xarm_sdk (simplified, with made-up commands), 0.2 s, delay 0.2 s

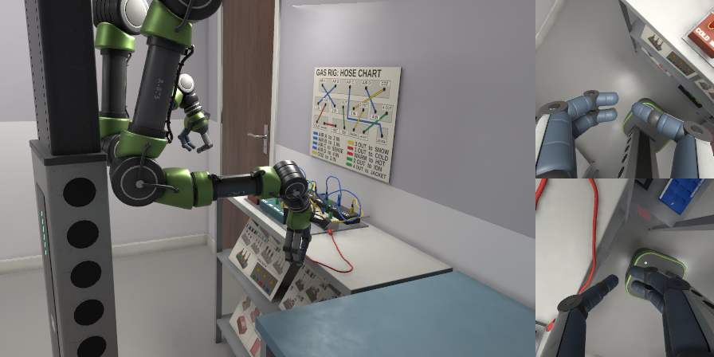R 377 -244 870, 1 -2 -100, -91 -42 0, 16, tips 0 -17 146, 12 15 147, -12 16 147. L 358 341 1058, 11 33 -94, 48 -84 -24, 16, tips 0 17 130, 12 -16 131, -12 -16 130. Base. Camera -279 -1016 1334, 56 79 -24, 82 -57 3
right.set_servo_cartesian([377.2, -244.1, 870.3, -180.0, -1.0, -65.3])
right.set_gripper_position(106)
right.move_thumb(0.0, -17.3, 145.7)
right.move_index(11.5, 15.3, 146.5)
right.move_middle(-11.5, 15.8, 146.6)
left.set_servo_cartesian([358.3, 341.3, 1057.6, -165.6, -14.4, 26.3])
left.set_gripper_position(108)
left.move_thumb(0.0, 17.1, 129.8)
left.move_index(11.5, -16.0, 130.7)
left.move_middle(-11.5, -16.1, 130.5)
base.move(0.0, 0.0, 0.0)

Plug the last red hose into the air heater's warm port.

right.set_servo_cartesian([383.9, -242.9, 877.7, -180.0, -1.0, -65.3])
right.set_gripper_position(187)
right.move_thumb(0.0, -22.8, 145.3)
right.move_index(11.5, 22.5, 146.6)
right.move_middle(-11.5, 21.8, 146.1)
left.set_servo_cartesian([358.2, 341.3, 1057.6, -165.6, -14.4, 26.3])
left.set_gripper_position(109)
left.move_thumb(0.0, 17.6, 130.0)
left.move_index(11.5, -15.5, 131.1)
left.move_middle(-11.5, -15.3, 130.9)
base.move(0.0, -0.1, 0.0)
